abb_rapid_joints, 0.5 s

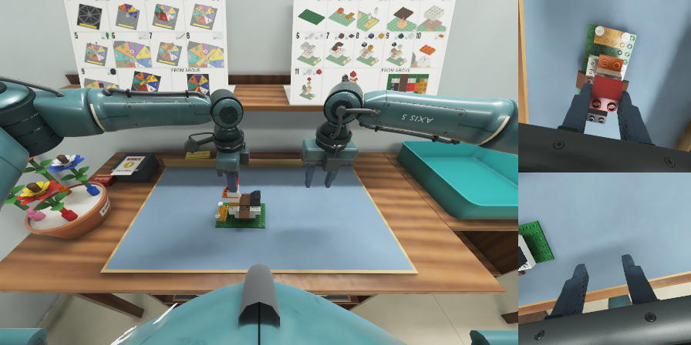R joints 100 41 -95 107 -83 90 66, 436 -156 185, 1 -1 -100, -2 -100 1, 41. L joints 102 25 -100 97 100 -84 -21, 452 70 167, -1 1 -100, 100 -3 -1, 31. Torso joints 335. Base. Head 0 42. Camera 113 0 510, 74 0 -67, 0 -100 0
T_ROB_R: MoveAbsJ [100.3,41.4,-95.0,107.3,-82.7,89.7,66.4], vmax, fine, tool0;
T_ROB_R: g_MoveTo 41.5;
T_ROB_L: MoveAbsJ [101.7,24.9,-100.5,96.5,100.3,-84.4,-21.4], vmax, fine, tool0;
T_ROB_L: g_MoveTo 30.8;
Set_torso [335.5];
Set_base [0.0,0.0,0.0];
Set_head [0.0,42.0];

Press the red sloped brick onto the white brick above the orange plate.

T_ROB_R: MoveAbsJ [100.2,41.4,-95.1,107.3,-82.8,89.6,66.4], vmax, fine, tool0;
T_ROB_R: g_MoveTo 42.0;
T_ROB_L: MoveAbsJ [101.6,25.0,-101.9,97.2,99.2,-82.6,-20.5], vmax, fine, tool0;
T_ROB_L: g_MoveTo 0.8;
Set_torso [336.5];
Set_head [0.1,42.0];
